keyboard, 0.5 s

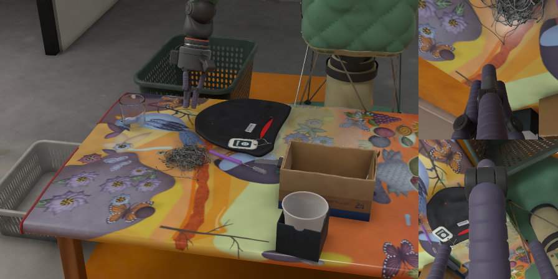R -25 547 1869, 0 100 0, 20 0 98, 102. L -67 719 1393, -15 93 -33, 58 35 73, 13. Camera 911, -1 51 86, 100 2 0

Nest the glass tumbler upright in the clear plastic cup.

L> a74 w97 i5 e9 l3
